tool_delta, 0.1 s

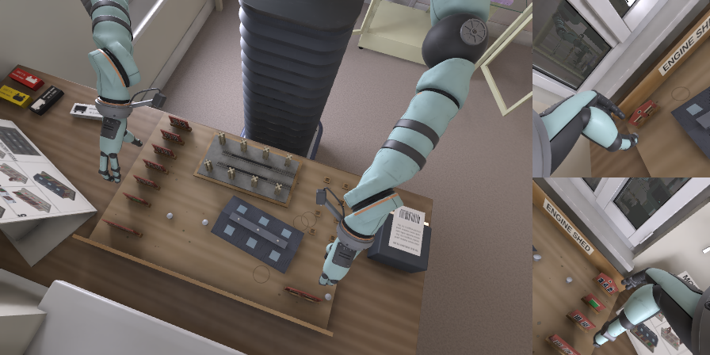R -288 587 289, -3 100 -7, -33 -7 -94, 81, tips 13 -10 103, 18 89 104, 3 90 105. L 149 610 62, 0 100 0, 33 0 94, 20, tips 13 -17 104, 13 -62 106, 6 -36 62. Base. Camera 758, 4 92 40, 100 -4 0

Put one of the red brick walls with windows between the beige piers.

R500499510500500500500t500505501i500495501m500495500 L500500500500500500501t500500500i500500500m500500499 B500500500
